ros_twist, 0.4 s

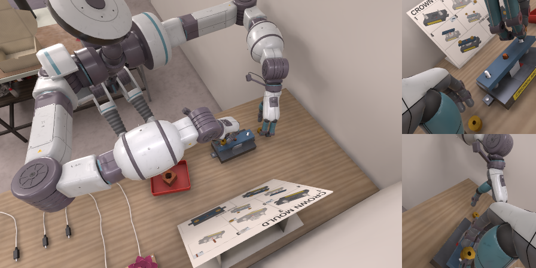R 647 173 102, 0 0 -100, 5 100 0, 19, tips 21 37 153, 33 76 154, 8 77 154. L 674 390 46, -1 -1 -100, -85 53 0, 53, tips 21 -21 153, 34 -94 155, 9 -94 155. Base. Camera 945 -183 854, -42 34 -84, 61 79 2

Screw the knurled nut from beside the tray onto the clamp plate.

right_twist: {linear: {x: -0.001, y: 0.003, z: -0.023}, angular: {x: 0.00, y: 0.00, z: 0.00}}
right_gripper: {position: 0.004}
right_thumb: {thumb_x: 0.000, thumb_y: 0.000, thumb_z: 0.000}
right_index: {index_x: 0.000, index_y: 0.000, index_z: 0.000}
right_middle: {middle_x: 0.000, middle_y: 0.000, middle_z: 0.000}
left_twist: {linear: {x: 0.000, y: 0.000, z: 0.000}, angular: {x: 0.00, y: 0.00, z: 0.00}}
left_gripper: {position: 0.053}
left_thumb: {thumb_x: 0.000, thumb_y: 0.000, thumb_z: 0.000}
left_index: {index_x: 0.000, index_y: 0.000, index_z: 0.000}
left_middle: {middle_x: 0.000, middle_y: 0.000, middle_z: 0.000}
cmd_vel: {linear: {x: 0.000, y: 0.000}, angular: {z: 0.000}}
